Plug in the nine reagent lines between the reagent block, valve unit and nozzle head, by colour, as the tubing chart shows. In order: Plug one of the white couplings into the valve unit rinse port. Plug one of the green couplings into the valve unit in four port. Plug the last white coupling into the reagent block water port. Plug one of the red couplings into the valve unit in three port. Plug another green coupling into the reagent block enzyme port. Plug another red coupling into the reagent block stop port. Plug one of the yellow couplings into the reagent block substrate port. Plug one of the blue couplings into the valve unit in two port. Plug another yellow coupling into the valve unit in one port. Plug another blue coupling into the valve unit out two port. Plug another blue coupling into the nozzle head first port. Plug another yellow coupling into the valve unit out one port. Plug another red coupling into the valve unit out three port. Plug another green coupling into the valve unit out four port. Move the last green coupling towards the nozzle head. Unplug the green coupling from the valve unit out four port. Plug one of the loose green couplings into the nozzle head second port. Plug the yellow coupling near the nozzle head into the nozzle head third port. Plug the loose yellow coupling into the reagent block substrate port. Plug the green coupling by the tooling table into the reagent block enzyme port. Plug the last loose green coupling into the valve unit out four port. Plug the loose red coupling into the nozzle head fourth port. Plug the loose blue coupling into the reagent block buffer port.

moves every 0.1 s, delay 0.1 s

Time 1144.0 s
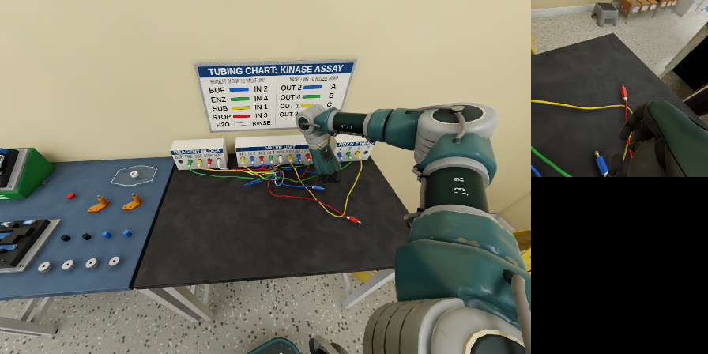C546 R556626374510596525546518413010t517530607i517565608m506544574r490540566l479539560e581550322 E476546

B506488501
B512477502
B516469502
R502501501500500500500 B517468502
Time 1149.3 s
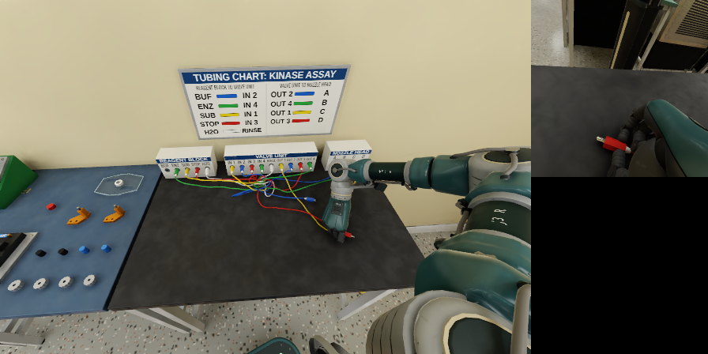C546 R566651330530595490450507414000t517535605i519558606m506544567r491540560l479540554e602559305 E476546

Rm500500497r500501497l500500498
hold
Rm500501498l500501499
Rr499501499l500501499
hold
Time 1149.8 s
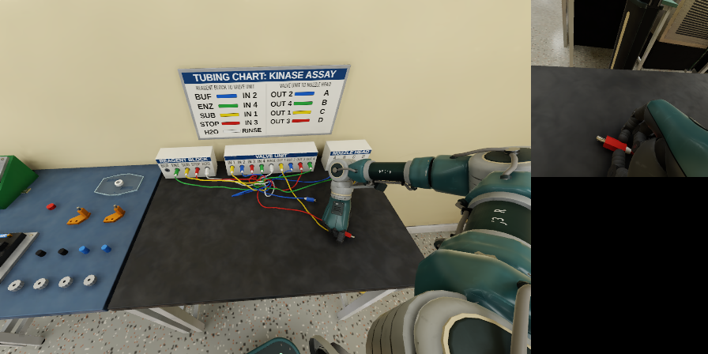C546 R566651330530595490450507414001t517536605i519558606m506545563r490542557l479541552e602559306 E476546

hold
R501495500i504483490m500500499r500502499l500501499
R502488501501498499500
R507480504502495498500t503517490i503485491
R513476508502492497500t502513493i502488493m500501499r500501499
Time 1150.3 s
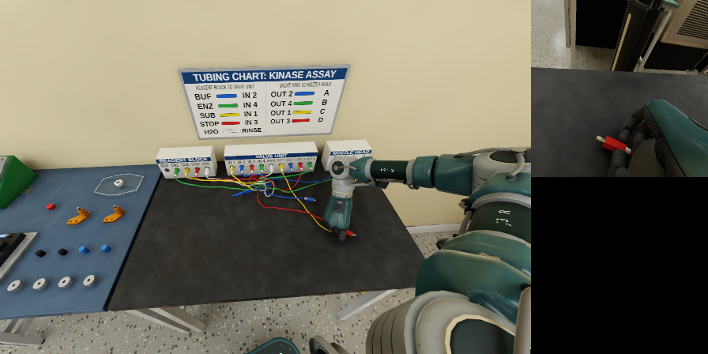C546 R568646331531595493453509412001t518536606i519558607m506545562r490543556l478542551e603558303 E476546

R521480514502489496500t502508496i502492496l500501499
R527486519502487496500t502510495i501491495
R531491523502487497500t502512493i500489493
R533493524502488497500t502514491i501487492m500500501l500499501
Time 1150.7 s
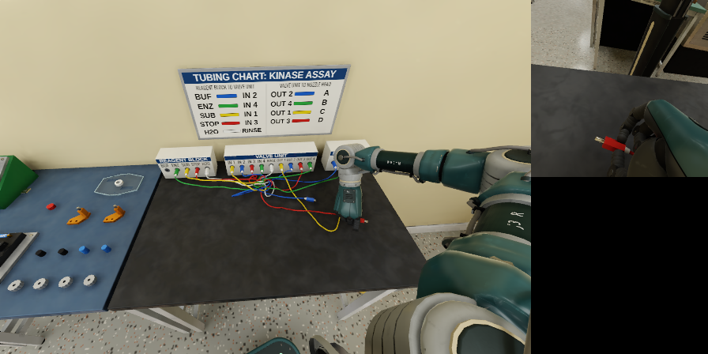C546 R579640339536593501469513406002t518535606i518558607m506546562r490544555l478543550e604557303 E476546

R533493523503488496500t502516490i503486491r500499501
R532493522503488496500t502518489i503484490e498496504
R527494519502490497500t503519488i502483489
R520496515502493498500t503517490i502485491
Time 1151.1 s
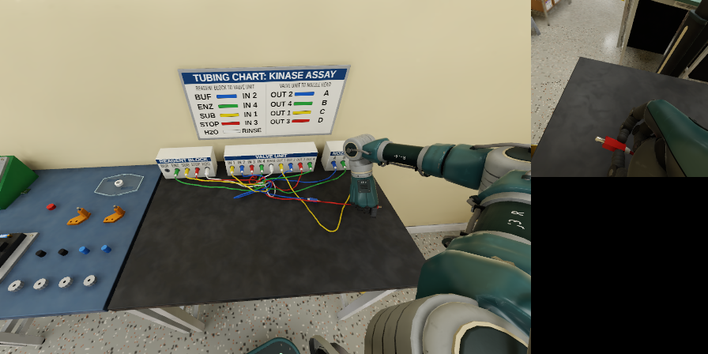C546 R592638349539592510486517402001t518535606i519558607m506546563r490543556l478542551e603556304 E476546

R511498507501496499500t503513492i502488493m500500499r499501499
Rt502508496i502492496l501501499
Ri501493496
R499499499l501500500
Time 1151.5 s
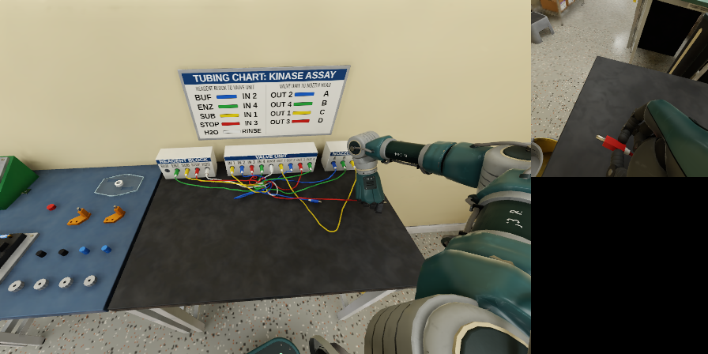C546 R595638351539591512489517402002t519535606i519558607m506546562r489544555l478542550e603556304 E476546

Rm500500501
hold
R501499499
R503499500
R505499501
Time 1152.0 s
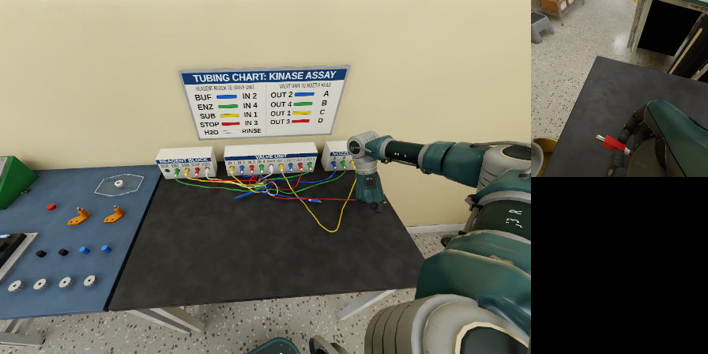C546 R596638352539591512489517402002t519535606i518558607m506546563r489544555l478542550e603556304 E476546

R505499501
R505498501
R505498501
R505499501
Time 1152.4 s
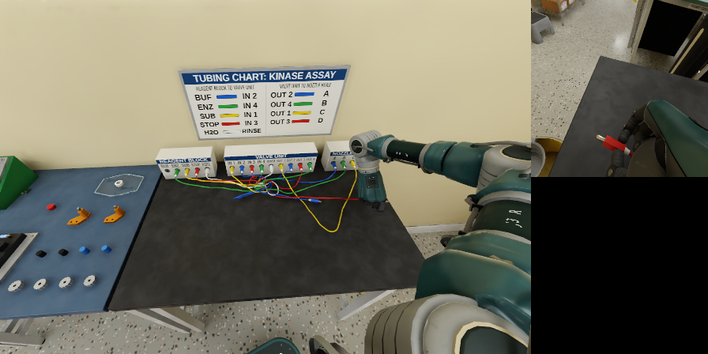C546 R598637353539591512489517402002t519535606i518558607m506546563r489544555l478542550e603556304 E476546

R504499501t500508496
R504499501
R505499501
R505499501
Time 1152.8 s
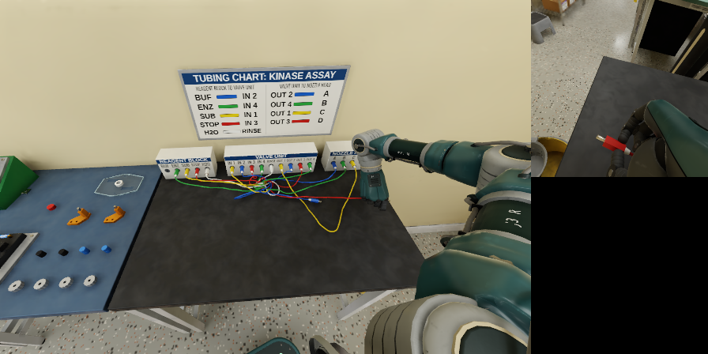C546 R600637354539591512489517402002t518535606i518558607m506546563r489544555l478542550e603556304 E476546

R505498501
R505498501
R505499501
R504499501
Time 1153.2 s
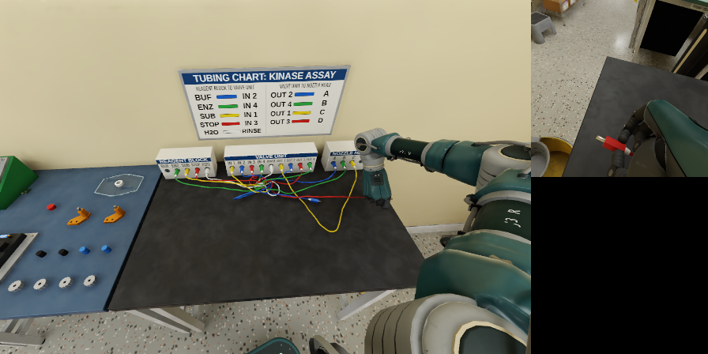C546 R603637355539591512489518402002t518535606i518558607m506546563r489544555l478542550e602556304 E476546

R504499501
R505499500
R505499500
R505498501
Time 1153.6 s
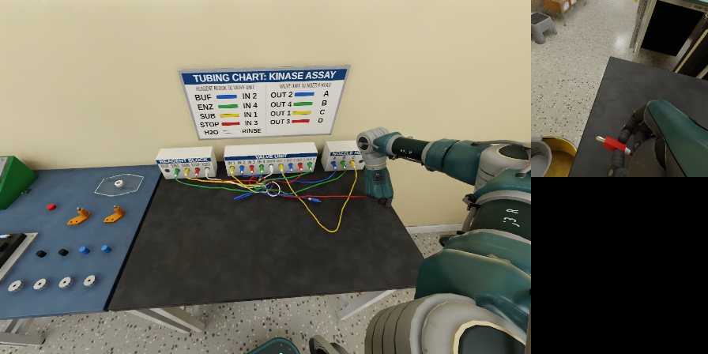C546 R605637356539591512489518402002t518535606i518558607m506546563r489544555l478542550e602557304 E476546

R505498501
R504499501
R504499501
R505499501
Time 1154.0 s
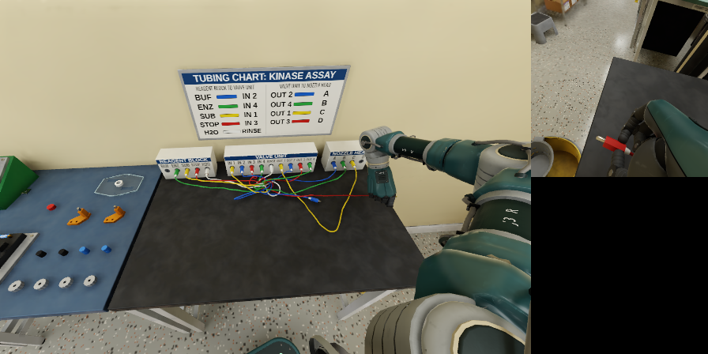C546 R607637357539591512489518402002t518535606i518558607m506546563r489544555l478542550e602557305 E476546

R505498500
R505498500
R505498501
R504499501
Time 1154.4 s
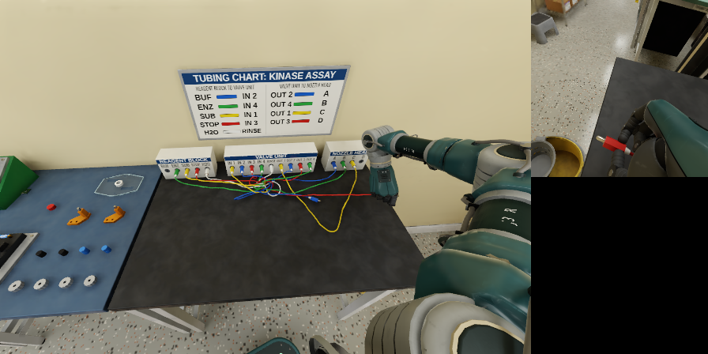C546 R609636358539591512489518402002t518535606i518558607m506546563r489544555l478542550e602557305 E476546

R504499501
R505499501
R505499501
R504498501
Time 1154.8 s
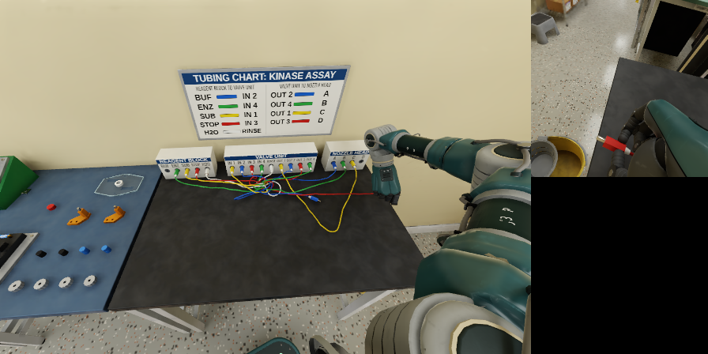C546 R611636359539591512489518402002t518535606i518558607m506546563r489544555l478542550e601557305 E476546

R504498501
R505498501
R505499501
hold
